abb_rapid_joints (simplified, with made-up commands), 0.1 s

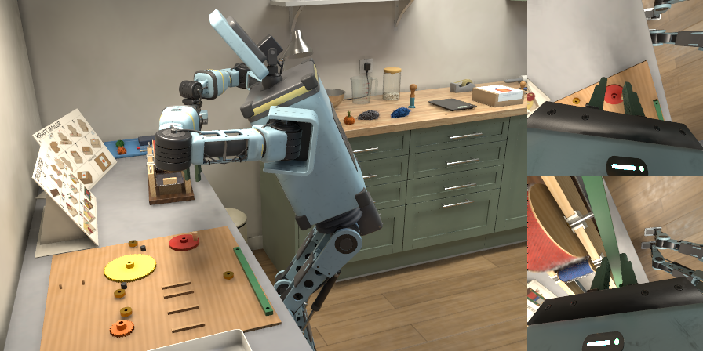R joints 131 58 -102 118 -81 89 142, 433 -272 1007, 0 -2 -100, -99 -13 0, 19. L joints 121 37 -88 127 -82 91 -17, 364 122 1004, 0 0 -100, -95 30 0, 29. Torso joints 432. Base. Camera -11 1708 1620, 8 -93 -36, -100 -7 -4
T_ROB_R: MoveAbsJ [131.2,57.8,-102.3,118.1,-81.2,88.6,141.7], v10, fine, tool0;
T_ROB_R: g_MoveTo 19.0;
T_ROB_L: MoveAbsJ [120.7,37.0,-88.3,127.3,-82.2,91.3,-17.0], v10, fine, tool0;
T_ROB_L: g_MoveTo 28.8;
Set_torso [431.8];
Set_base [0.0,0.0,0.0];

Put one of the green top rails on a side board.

T_ROB_R: MoveAbsJ [131.2,58.2,-102.3,118.1,-81.3,88.6,141.3], v200, fine, tool0;
T_ROB_R: g_MoveTo 0.3;
T_ROB_L: MoveAbsJ [120.8,36.5,-88.4,127.1,-82.1,91.4,-16.8], v200, fine, tool0;
Set_base [-7.6,13.5,1.8];
